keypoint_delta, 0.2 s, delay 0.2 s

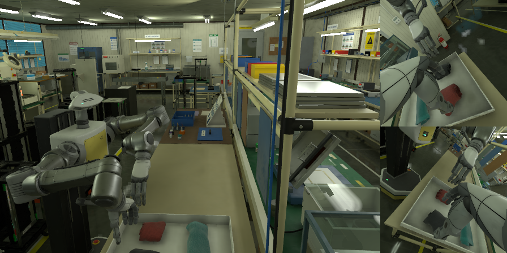R -233 585 823, 1 100 0, 15 0 99, 83, tips 11 2 134, 25 101 135, 7 100 135, -12 101 131. L -217 586 1046, 0 100 0, -2 0 100, 83, tips 11 -1 134, 25 -100 135, 7 -101 135, -12 -101 132. Base. Camera 1560, 0 27 96, 100 1 0

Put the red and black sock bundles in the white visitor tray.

R486464486498500496499501505t500499500i500500500m500500500r500500500 L486463515500500497499501506t500500500i500500500m500500500r500500500 B500500500
